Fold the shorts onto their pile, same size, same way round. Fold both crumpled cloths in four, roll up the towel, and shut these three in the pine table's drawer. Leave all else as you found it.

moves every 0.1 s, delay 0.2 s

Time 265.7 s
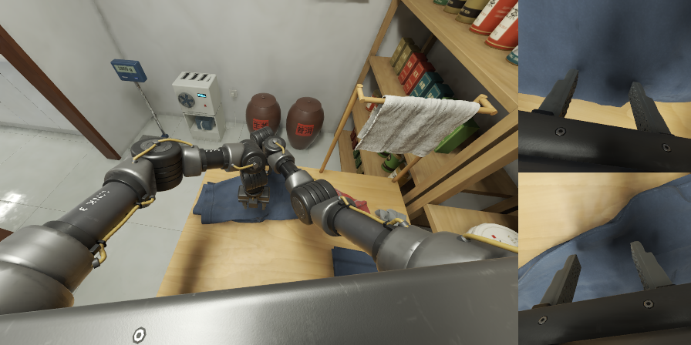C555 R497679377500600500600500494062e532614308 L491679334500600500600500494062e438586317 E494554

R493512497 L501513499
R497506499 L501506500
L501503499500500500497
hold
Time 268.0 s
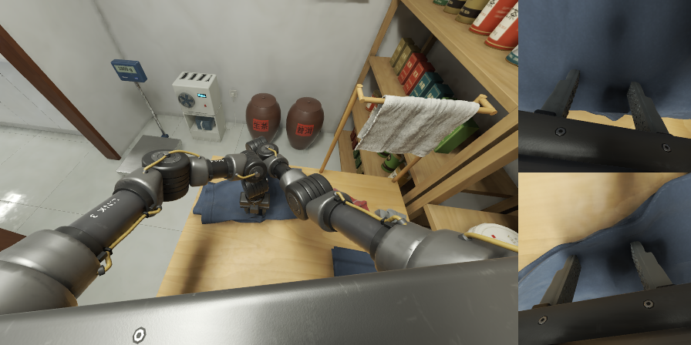C554 R494689375500600500600500494062e528610310 L491689333500600500600500494059e441592315 E494554

L500503500
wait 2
L500503500
R500504499499500500494 L500504500500500500495
hold
L500503500
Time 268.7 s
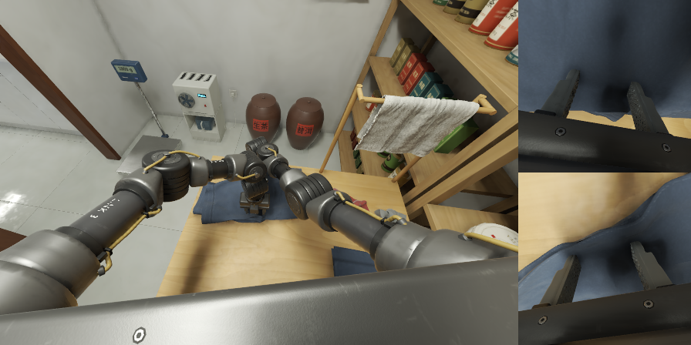C554 R494689376500600500600500494062e528610310 L491689333500600500600500494059e441593315 E494554

hold
R501504499500500500493 L500503500500500500494
L500504500
R501505499
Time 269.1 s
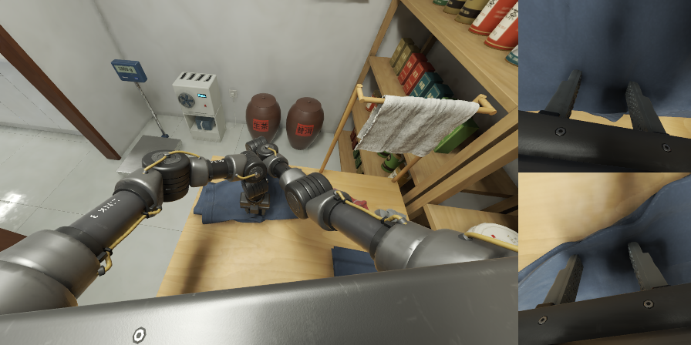C554 R494689376500600500600500494056e528609311 L492689333500600500600500494054e441593315 E494554

hold
R500504499499500500493 L499503500499500500493
hold
R500505500499500500493 L499504501500500500494
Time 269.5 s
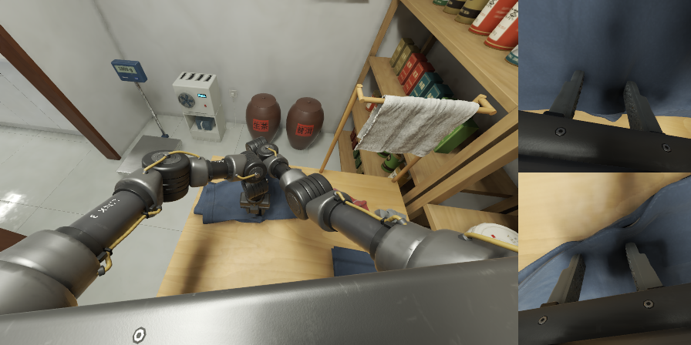C554 R494689376500600501600500494050e528610310 L492689333500600501600500494049e441593315 E494554

hold
R501504499500500500494 L500504500500499500493
hold
R501505499500500500493 L500504500499500500493
